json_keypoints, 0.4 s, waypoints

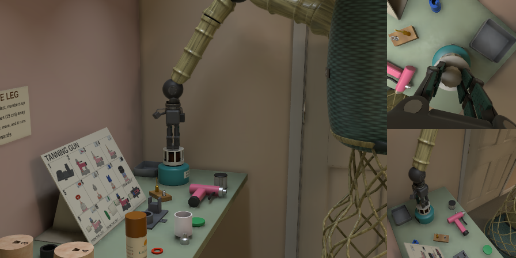R 736 -506 168, 0 0 -100, 8 -100 0, 39. Camera 471 1517 658, 9 -97 -21, -100 -9 0
{"arm": {"points": [735.2, -506.6, 288.2, 733.5, -476.9, 168.3, 738.1, -535.6, 168.1]}}

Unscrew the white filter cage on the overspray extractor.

{"arm": {"points": [736.1, -505.1, 291.6, 717.0, -489.6, 171.6, 755.1, -520.5, 171.6]}}
